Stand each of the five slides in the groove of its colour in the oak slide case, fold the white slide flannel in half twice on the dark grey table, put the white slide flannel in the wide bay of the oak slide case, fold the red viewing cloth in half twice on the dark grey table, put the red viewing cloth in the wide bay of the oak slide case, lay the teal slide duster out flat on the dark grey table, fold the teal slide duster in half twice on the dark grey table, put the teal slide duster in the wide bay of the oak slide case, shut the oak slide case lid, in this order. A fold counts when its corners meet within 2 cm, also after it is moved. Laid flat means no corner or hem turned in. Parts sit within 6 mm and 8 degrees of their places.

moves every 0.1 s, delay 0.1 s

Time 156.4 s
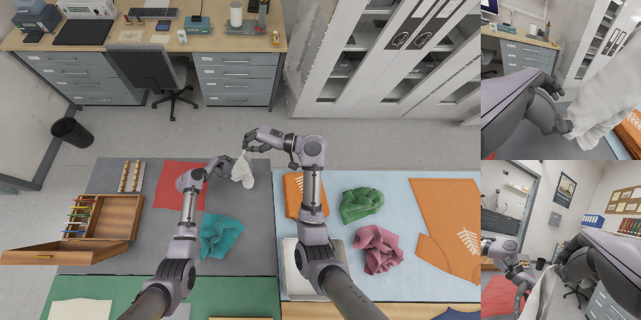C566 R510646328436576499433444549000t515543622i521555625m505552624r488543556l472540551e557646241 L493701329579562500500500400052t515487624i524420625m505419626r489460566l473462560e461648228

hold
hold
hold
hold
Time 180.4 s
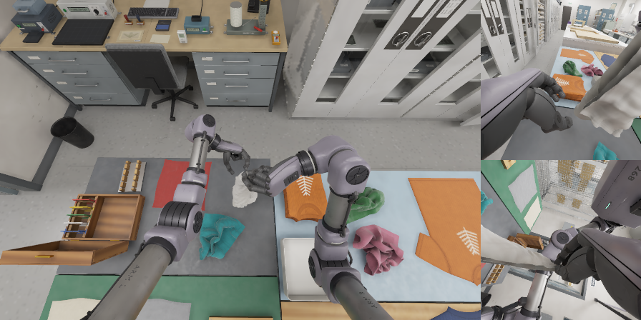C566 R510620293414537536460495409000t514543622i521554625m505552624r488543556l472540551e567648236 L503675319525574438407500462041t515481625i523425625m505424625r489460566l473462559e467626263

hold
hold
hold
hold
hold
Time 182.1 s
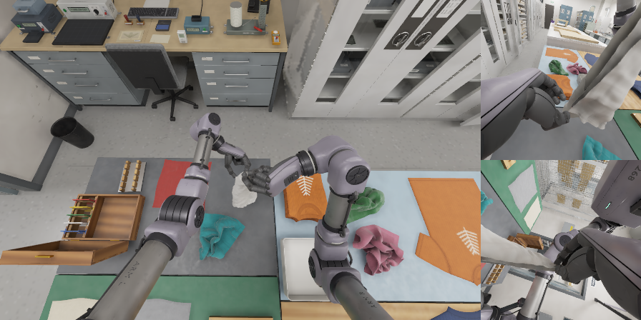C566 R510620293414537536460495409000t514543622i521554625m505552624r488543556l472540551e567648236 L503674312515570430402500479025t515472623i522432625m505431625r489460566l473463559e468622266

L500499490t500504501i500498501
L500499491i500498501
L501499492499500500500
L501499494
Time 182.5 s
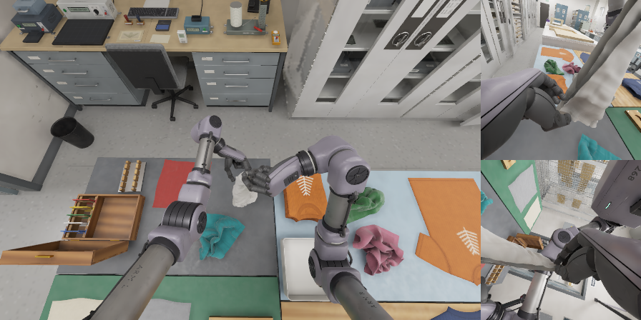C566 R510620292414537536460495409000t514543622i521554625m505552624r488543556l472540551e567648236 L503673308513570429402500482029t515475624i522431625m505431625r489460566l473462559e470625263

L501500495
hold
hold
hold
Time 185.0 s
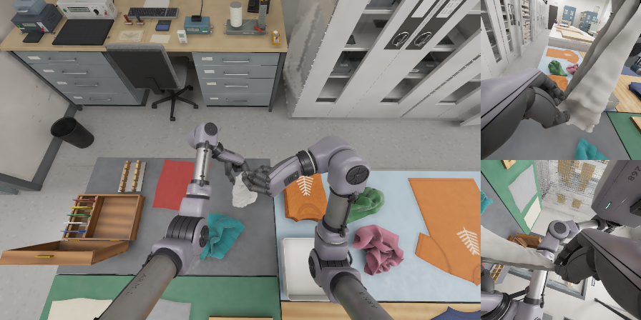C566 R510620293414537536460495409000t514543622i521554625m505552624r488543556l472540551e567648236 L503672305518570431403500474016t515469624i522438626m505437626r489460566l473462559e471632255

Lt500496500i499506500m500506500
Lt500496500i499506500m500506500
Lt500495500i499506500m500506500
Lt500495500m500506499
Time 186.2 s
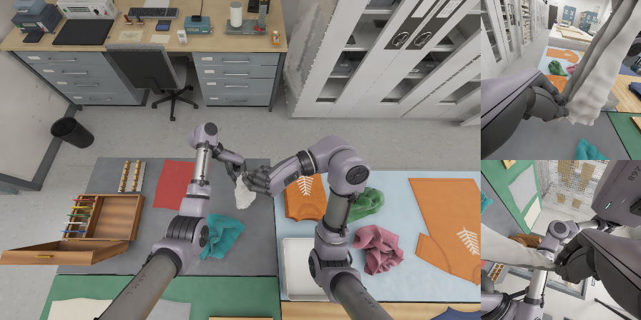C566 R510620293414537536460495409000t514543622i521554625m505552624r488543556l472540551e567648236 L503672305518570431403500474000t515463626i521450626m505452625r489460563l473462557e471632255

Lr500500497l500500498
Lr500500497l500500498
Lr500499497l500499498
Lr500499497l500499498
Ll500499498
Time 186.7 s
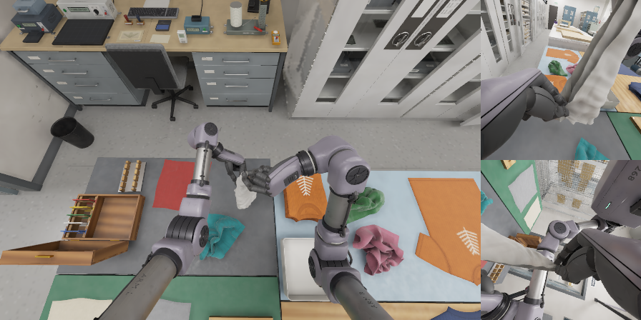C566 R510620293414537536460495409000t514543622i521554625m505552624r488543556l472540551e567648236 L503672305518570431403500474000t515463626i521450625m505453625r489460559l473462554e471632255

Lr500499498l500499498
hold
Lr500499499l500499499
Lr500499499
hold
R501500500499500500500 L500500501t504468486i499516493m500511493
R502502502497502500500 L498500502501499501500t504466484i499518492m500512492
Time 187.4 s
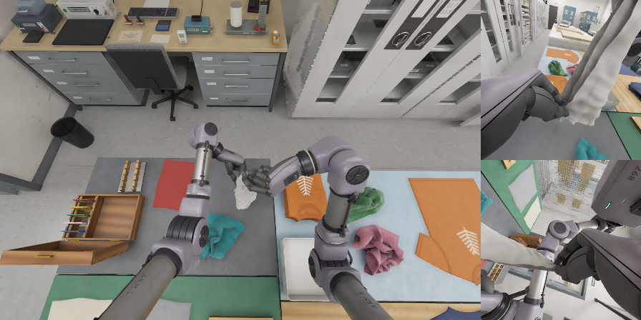C566 R510620293414537536460495409000t514543622i521554625m505552624r488543556l472540551e567648236 L503672305518570431403500474000t515463626i521450625m505453625r488457555l472460551e471632255

R504503504496504500500 L496500503502498501500t504465484
R505505505495506499500 L495500503502497501500
R506505507494507499500 L495500504502497501500
R506506507493507499500 L494500505503497501500
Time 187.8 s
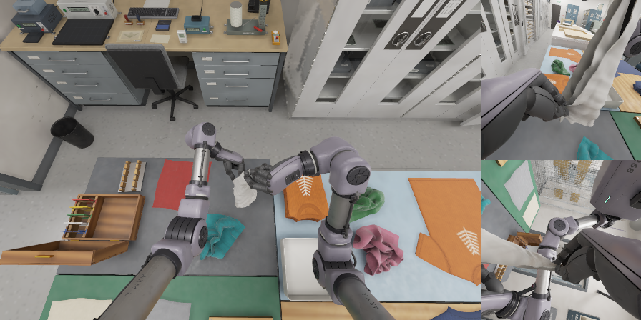C566 R512622294417541539454489412000t514543622i521554625m505552624r488543556l472540551e570648235 L502673307519572434404499471000t515462626i521449626m505453624r488457555l472460551e470633254

R506506507493507499500 L493500506503496501500
R506507508493508499500 L493500506503496501500
R506507508492509499500 L493500506503496501500
R507507509492509499500 L493499506503496502500
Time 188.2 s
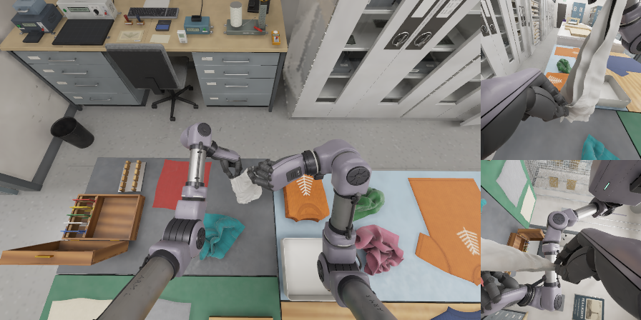C566 R514624298422546542445482418000t514543622i521554625m505552624r488543556l472540551e573648233 L499673309521575438406499467000t515462626i521449626m505453624r488457555l472460551e468634253

R507507509492509499500 L493500506503496502500
R507507509491509499500 L493500507504495502500
R506508510491510499500 L493500507504495501500
R506509510491510499500 L493500507504496501500
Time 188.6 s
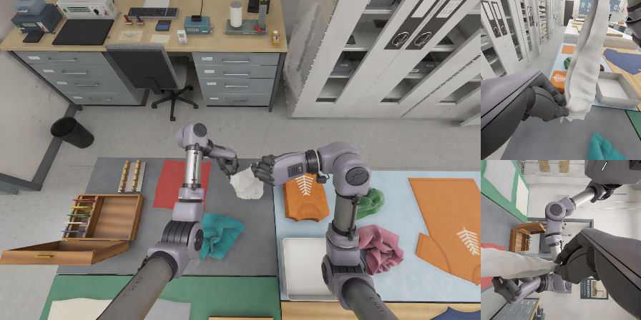C566 R518628302430554546433472431000t514543622i521554625m505552624r488543556l472540551e576648232 L496673312524579444409498459000t515462626i521449626m505453624r488457555l472460551e467635252

R506509510490510499500 L492499507504496502500
R507509511490510499500 L492499508504495502500
R506509511490511498500 L493500508504495502500
R506509512490511498500 L493500508504495502500
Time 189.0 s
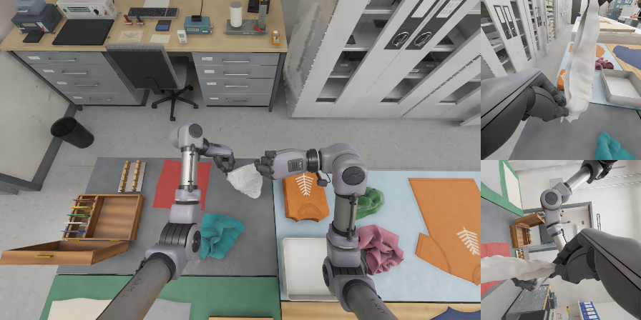C566 R521632307438562548423464447000t515544622i521554625m505552624r488543556l472540551e576649230 L492673316525583450412499453000t515462626i521449626m505453624r488457555l472460551e465636251

R505509512490511499500 L493499508504495501500
R505509513490511499500 L493499508504494501500
R505510513489512498500 L492499508504494502500
R505510513489512498500 L492499508504495502500
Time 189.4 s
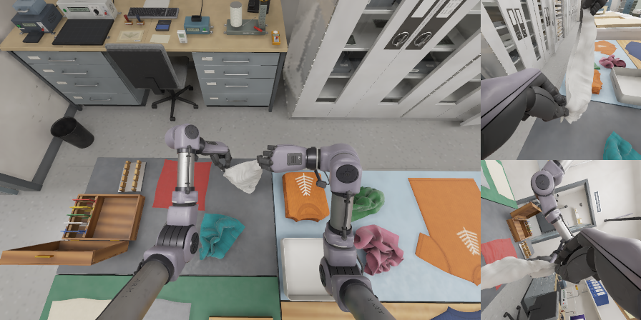C566 R523637312447571547415459466000t515544622i521554625m505552624r488543556l472540551e574649230 L489672319527586457416500446000t515462626i521449626m505453624r488457555l472460551e463638250

R504510512490511498500 L493499509505495502500
R504511512490511499500 L493498509505494502500
R505511512489511499500 L493498508504495502500
R505511513489512498500 L493497509504495502500
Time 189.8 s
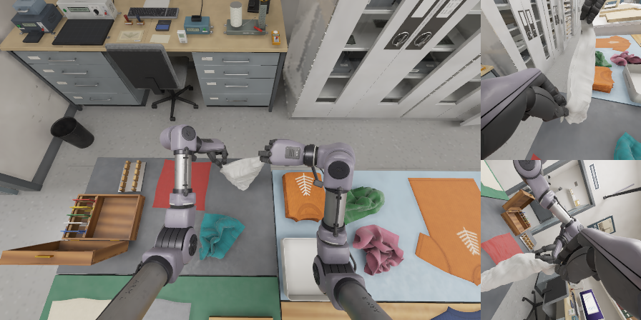C566 R526642317456579543411457487000t515544622i521555625m505552624r488543556l472540551e570649231 L486672324527590465420501440000t515462626i521449626m505453624r488457555l472460551e462639249

R504510514490512498500 L493497509504495502500
R504510514490511498500 L493497508504494502500
R504510513490511498500 L494497508504495501500
R504511513490511498500 L494497509505495501500
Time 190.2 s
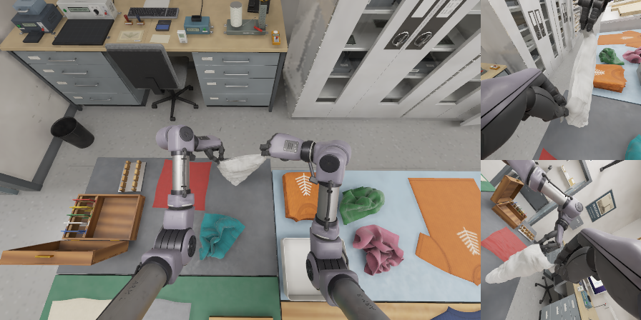C566 R528647323465586536409459509000t515544622i521555625m505552624r488543556l472540551e565649234 L483671327527592473425502433000t514462626i521449626m505453624r488457555l472460551e461639248

R503511513490511499500 L494496509505495502500
R504510512490511499500 L495496508504495502500
R504510512490510498500 L495496508504495502500
R502510513491510498500 L494496508504495502500
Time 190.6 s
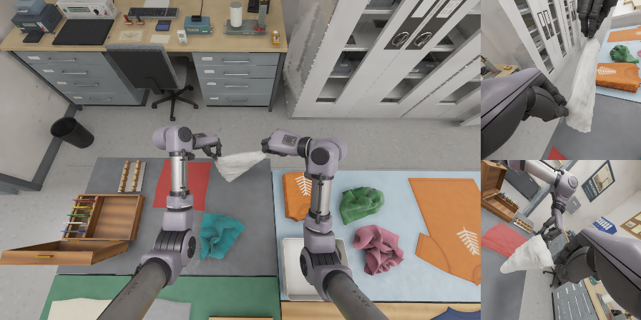C566 R529651328471591528411463527000t515544622i521555625m505552624r488543556l472540551e561648237 L481669331527594480430505429000t514462626i521449626m505453624r488457555l472460551e461640247

R502510513491510499500 L495496508504495502500
R503510511491510499500 L495496508503496501500
R503509511491509498500 L496496507503496501500
R502509511492509498500 L495496507504496502500
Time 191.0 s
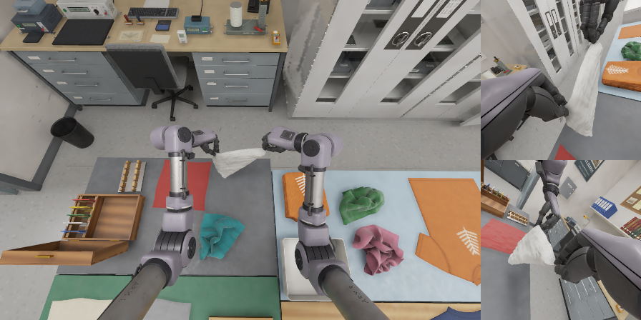C566 R531656333477596517417471547000t515544622i521555625m505552624r488543556l472540551e557646241 L478667335526596488435507424000t514462626i521449626m505453624r488457555l472460551e461640247

R502509511493509499500 L496496507503496501500
R502509510493508499500t503521490 L496496507503496501500
R502508510493507499500 L495496507503496502500
R502507509493507498500 L496497505503496501500
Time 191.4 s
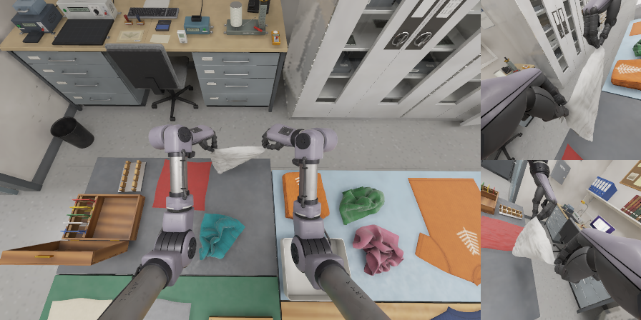C566 R531660338480598509423479560000t515544622i521555625m505552624r488543556l472540551e554644245 L477666338524597494440510421000t515462626i521449626m505453624r488457555l472460551e461640247

R503507509493507498500 L496497505503497501500
R502507508494507499500 L496497505502497501500
R503506507496506499500 L497497505502498501500
R503504504498503499500 L497499502501499501500
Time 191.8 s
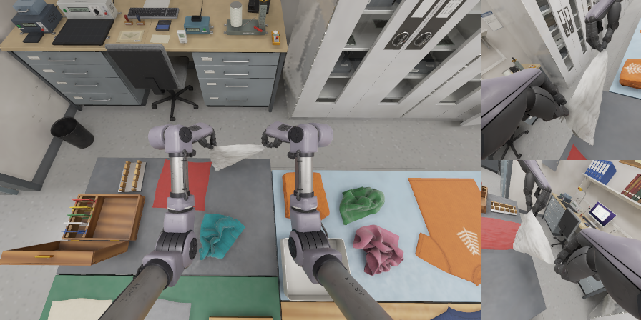C566 R531663341481598501429486569000t516545622i521556625m505552625r488543556l472540551e553642249 L476664341523597499444512418000t515461626i521448626m505453624r488457555l472460551e462640246

hold
hold
hold
hold
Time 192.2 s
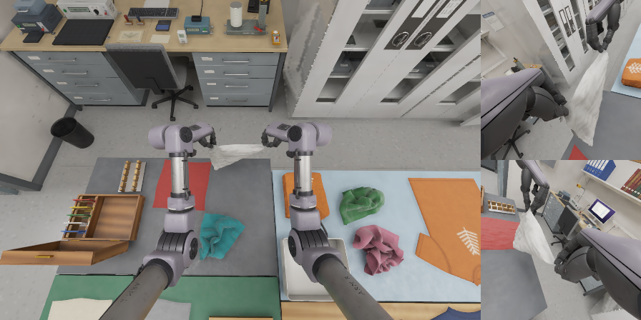C566 R531664342481598500430487570000t516545622i521556625m505552625r488543556l472540551e552641249 L476664341522597499444512418000t515461626i521448626m505453624r488457555l472460551e462640247

hold
hold
hold
hold
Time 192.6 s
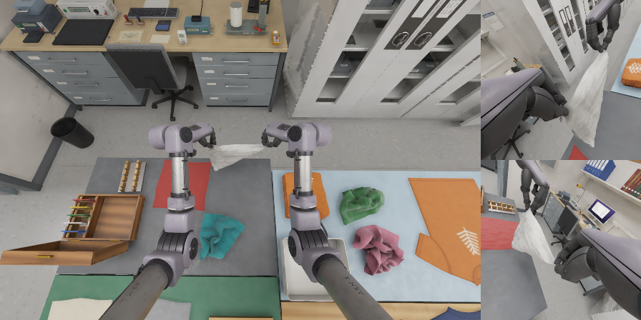C566 R531664342482598500430487570000t516545622i521556625m505552625r488543556l472540551e552641249 L476664341522597499444512418000t515461626i521448626m505453624r488457555l472460551e462640246

hold
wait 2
R501500500 L500500500
R499500500 L502500500
R499500500500500499500
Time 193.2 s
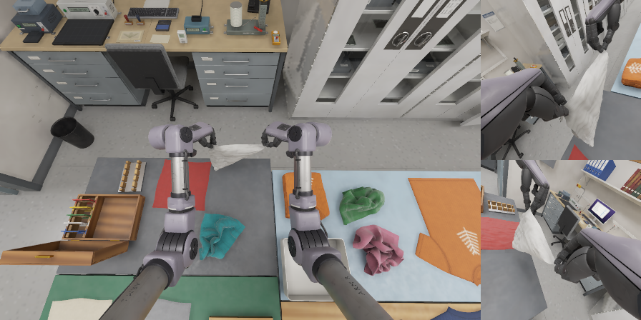C566 R531664342482598500430487570000t516545622i521556625m505552625r488543556l472540551e552641249 L476664341522597499444512418000t515461626i521448626m505453624r488457555l472460551e463640247

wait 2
L500500500
hold
Lt505467485i500502499
Li500495501
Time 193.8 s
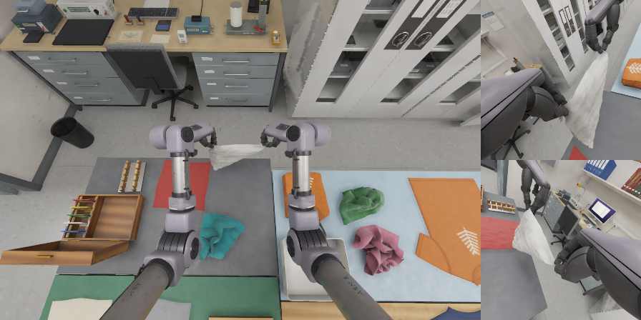C566 R531664342482598500430487570000t516545622i521556625m505552625r488543556l472540551e551641250 L476664341522597499444512418000t515461626i521448626m505453624r488457555l472460551e463640247

Li500495501
Li500495501
Li500495500
Li501495500
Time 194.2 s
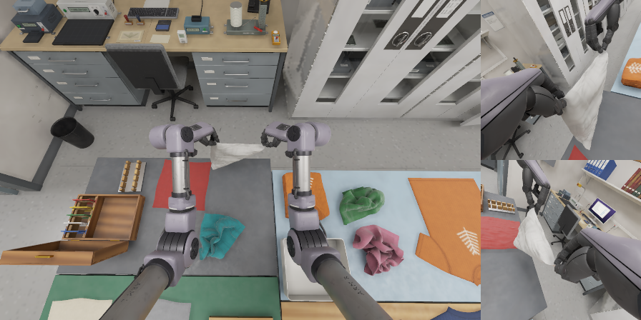C566 R531664342483598500430487570000t516545622i521556625m505552625r488543556l472540551e551641250 L476664341522598499444512418000t519445620i522432629m505458621r488457555l472460551e463640247

Li501495500
Li501495499
Li501495500
Li501495499
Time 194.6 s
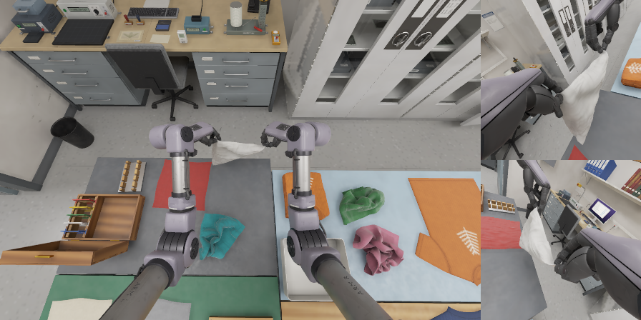C566 R531664342483598500430487570000t516545622i521556625m505552625r488543556l472540551e551641249 L476664341522598499444512418000t519434614i523422629m505463618r488457555l472460551e463640247

Li500497499
Li500498499
Li500502499
Li500504500
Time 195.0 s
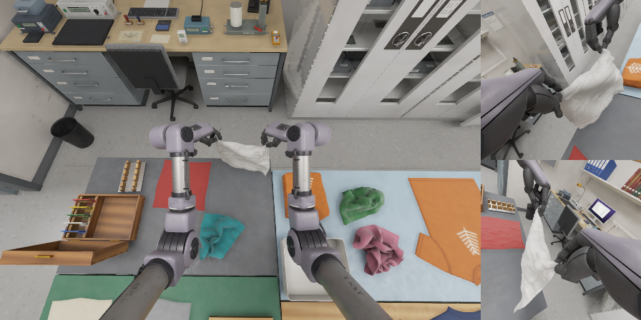C566 R531664342483598500430487570000t516545622i521556625m505552625r488543556l472540551e551641249 L476664341522597499444512418000t520430612i524417628m505464618r488457555l472460551e463640247

Li500505500
Li500504499
hold
Li500504499
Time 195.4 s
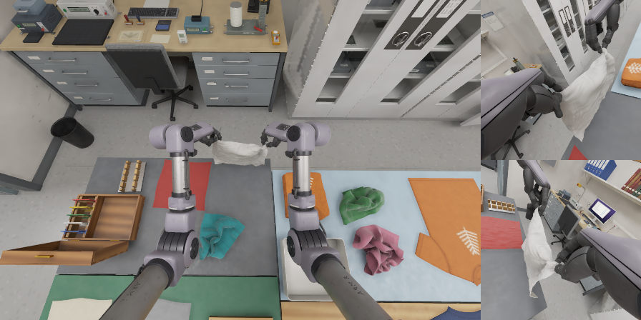C566 R531664342482598500430487570000t516545622i521556625m505552625r488543556l472540551e551641249 L476664341522597499444512418000t520430612i523420627m505464617r488457555l472460551e463640247

Li499506499
hold
hold
Li499506499
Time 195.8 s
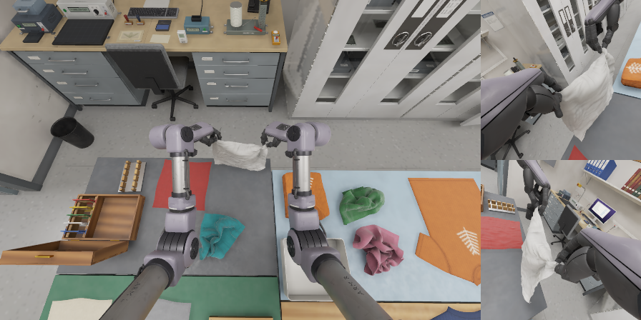C566 R531664342482598500430487570000t516545622i521556625m505552625r488543556l472540551e551641249 L476664341522597499444512418000t520430612i523422626m505464617r488457555l472460551e463640247

hold
hold
hold
hold
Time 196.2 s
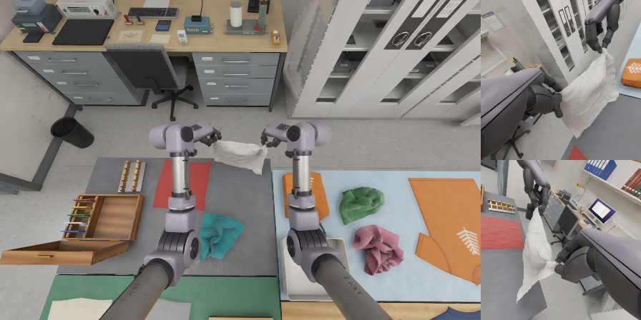C566 R531664342482598500430487570000t516545622i521556625m505552625r488543556l472540551e551641249 L476664341522597499444512418000t520430611i523422626m505464617r488457555l472460551e463640247

hold
hold
hold
hold
